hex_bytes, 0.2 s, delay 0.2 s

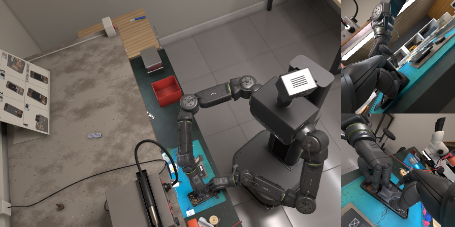R -97 1610 496, 4 100 -8, 44 -9 -89, 23, tips 12 14 104, 14 64 106, 5 36 62, -8 34 55, -18 33 50. L -60 1644 523, -65 75 -7, 75 66 8, 0, tips 17 -37 67, 14 -40 105, 5 -37 63, -8 -34 56, -19 -32 50. Base. Camera 1657, -14 85 51, 99 16 0

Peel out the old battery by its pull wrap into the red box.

80580B8568877FB803B7E800800800800800800800800800800800800800800800800800800800800800FFF800800800800800800800800800800800800800800800800800800
